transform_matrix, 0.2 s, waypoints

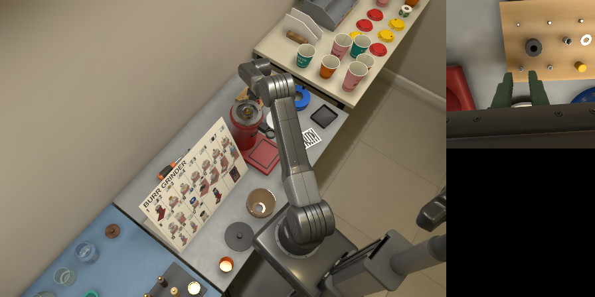R 633 -392 74, 0 1 -100, 17 -99 -1, 22. Base. Camera 37 448 1450, 32 -35 -88, -69 -73 3
matrix: 0.986 0.168 -0.002 0.633 0.168 -0.986 0.006 -0.392 -0.001 -0.007 -1.000 0.074; gripper: 0.022
base: 0.000 0.000 0.000

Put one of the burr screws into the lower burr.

matrix: 0.987 0.160 0.000 0.634 0.160 -0.987 -0.001 -0.392 -0.001 0.001 -1.000 0.071
